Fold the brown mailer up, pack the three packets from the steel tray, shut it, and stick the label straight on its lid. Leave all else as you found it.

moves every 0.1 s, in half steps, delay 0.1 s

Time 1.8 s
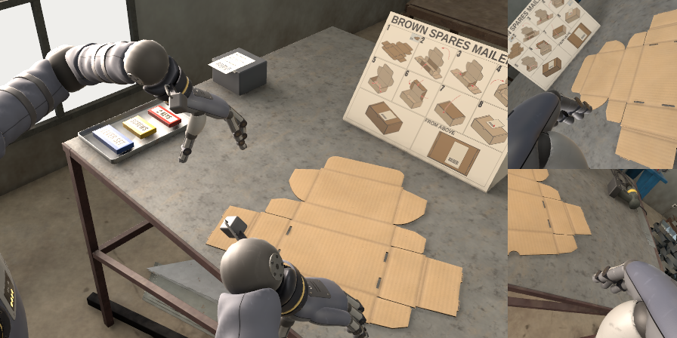C538 R523675382500600500591500542096t515488623i521606624m504606625r487607622l472604602e492663300 L482661475500600500409500459096t515512623i521394624m504394625r487393622l472396602e407642518

hold
R500494500 L500494500
R500480500e500482500 L500480500e500482500
R500464500e500464500 L500464500e500464500
R498454499e500456500 L498454499e500454500
R498452499e502456501 L498452499e501456498
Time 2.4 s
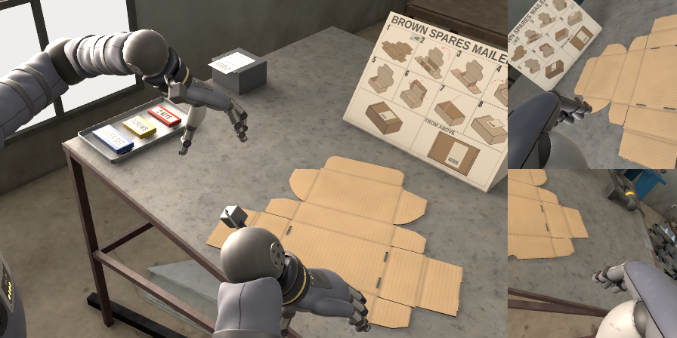C538 R523668382500600500591500542096t515488623i521606624m504606625r487607622l472604602e492656300 L482654474500600500409500459096t515512623i521394624m504394625r487393622l472396602e407636518

R500456500e502458501 L500456500e501460498
R502466501e500464500 L502466501e500464500
R500480500e497472497 L500480500e496472502
hold
hold
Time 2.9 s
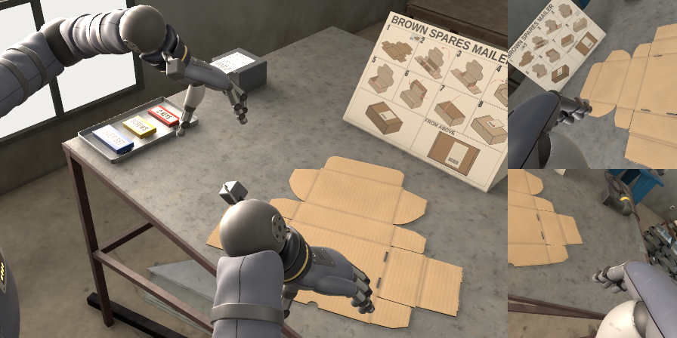C538 R523661382500600500591500542096t515488623i521606624m504606625r487607622l472604602e492648300 L482646474500600500409500459096t515512623i521394624m504394625r487393622l472396602e407627518

hold
hold
hold
B505500500
B518500500
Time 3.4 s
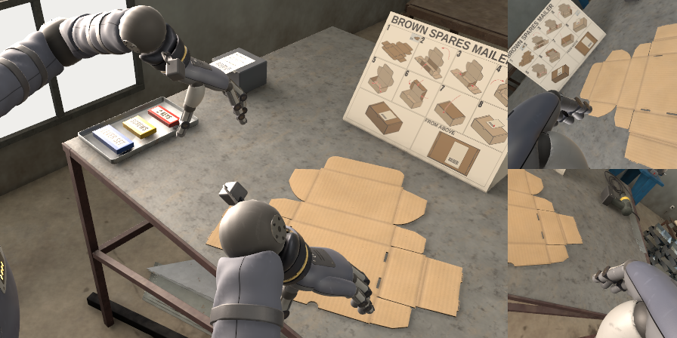C538 R523661382500600500591500542096t515488623i521606624m504606625r487607622l472604602e493648300 L483646475500600500409500459096t515512623i521394624m504394625r487393622l472396602e407628518

B530500500
B535500500
B528500500
B514500501
B502500510
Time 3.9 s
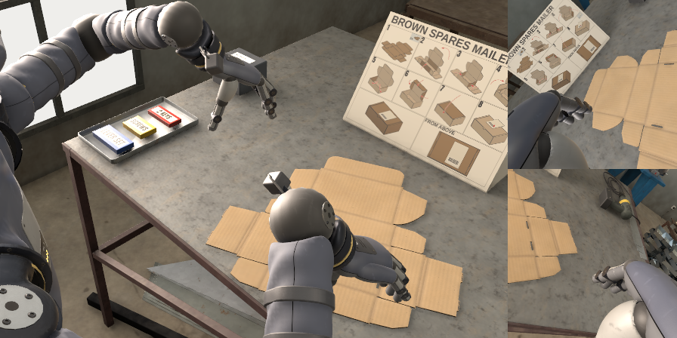C538 R538662389499600500591501542096t515488623i521606624m504606625r487607622l472604602e505648306 L497647481499600500409499458096t515512623i521394624m504394625r487393622l472396602e420628524

B499500525
R496496502 L493496502 B499500542
B500500555
R502502507 B500500564
B500500566
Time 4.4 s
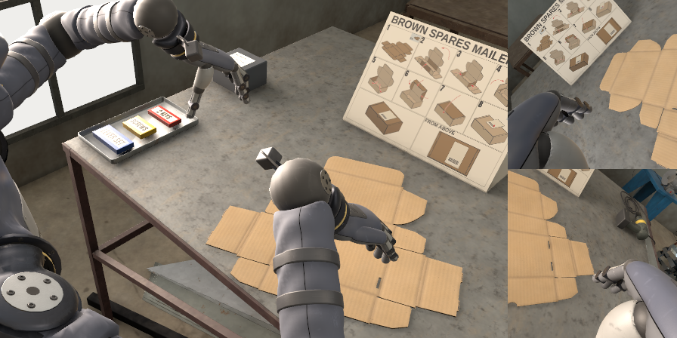C538 R535661412500600500583500556096t515488623i521606624m504606625r487607622l472604602e517648325 L479647496500600500417500444096t515512623i521394624m504394625r487393622l472396602e397628526

L496498499 B500500562
B500500554
R503502500 B500500541
B500500524
L501498496
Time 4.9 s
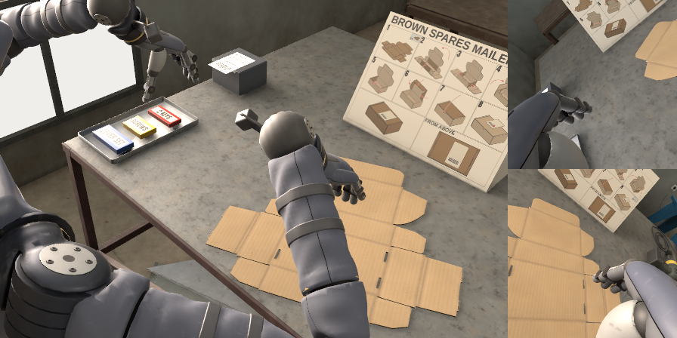C538 R528661436500600500572500570096t515488623i521606624m504606625r487607622l472604602e527648348 L458647510500600500428500430096t515512623i521394624m504394625r487393622l472396602e372628524

R502500494 L504498495
hold
hold
hold
hold
